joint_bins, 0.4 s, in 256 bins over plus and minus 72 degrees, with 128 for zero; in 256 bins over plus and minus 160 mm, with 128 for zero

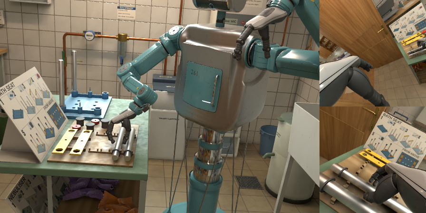R joints 51 28 -78 106 11 -94 120, 477 -115 38, 18 20 -96, 74 -67 0, 31, tips 15 24 125, 22 70 125, 4 70 126. L joints 92 77 -30 117 99 -107 27, 354 360 474, 1 0 -100, -97 26 -1, 96, tips 15 12 123, 21 -106 124, 4 -106 125. Torso joints 351. Base. Camera 1172 852 610, -65 -69 -33, -74 66 8

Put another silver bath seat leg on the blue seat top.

128 128 128 128 128 128 128 63 128 132 128 127 125 128 129 124 128 128 128 128 128 128 128 128 255 128 128 128 128 128 128 128 128 128 128 128 128 128
